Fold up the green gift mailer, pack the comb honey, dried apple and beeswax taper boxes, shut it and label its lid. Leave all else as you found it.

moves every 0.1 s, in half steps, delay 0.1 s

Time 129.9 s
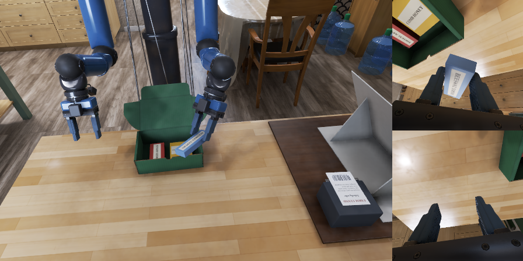C542 R403634391504593462599500510060e397606488 L493635390463581455571493430044e506607494

L417504519501560491500
L418504521501562491500
L418506523501562491500
L424506520501556493500
L453502513500534496500
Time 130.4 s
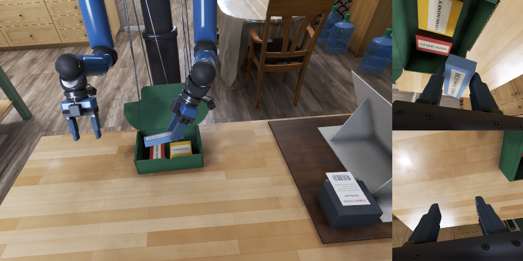C542 R403634391504593462599500510060e398606488 L470637396452586481520490403044e504605486

hold
hold
hold
hold
B499500500
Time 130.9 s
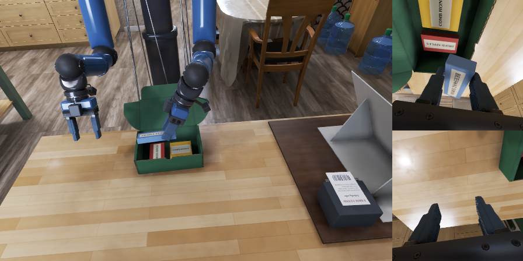C542 R403634391504593462599500510060e397606488 L466637397451586486510489401044e502604483

B493504500
B483512500
R502496506500500500500 B473518501
B469520501
B473518501
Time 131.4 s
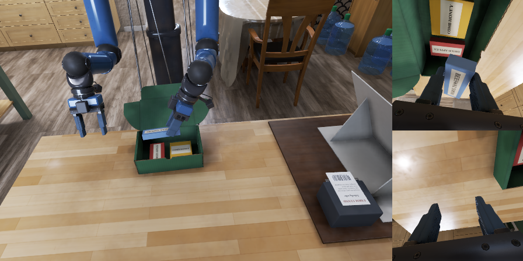C542 R406635396504593463599499510060e402606495 L469638402452587486510490401044e506604490

B484511501
hold
hold
hold
hold
